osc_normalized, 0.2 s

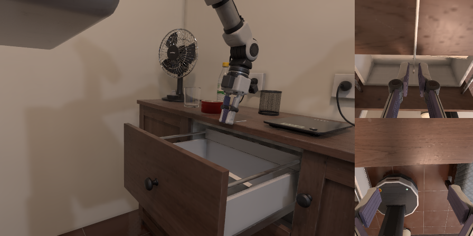R 680 -248 423, 0 0 -100, 0 -100 0, 96. L 626 243 239, -24 1 -97, -3 -100 0, 14. Camera 94 -235 363, 57 80 -18, 82 -57 4

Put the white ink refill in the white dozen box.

[0.000, 0.000, 0.000, 0.000, 0.000, 0.000, -1.00, -0.002, -0.001, -0.018, 0.000, 0.000, 0.000, 0.72]
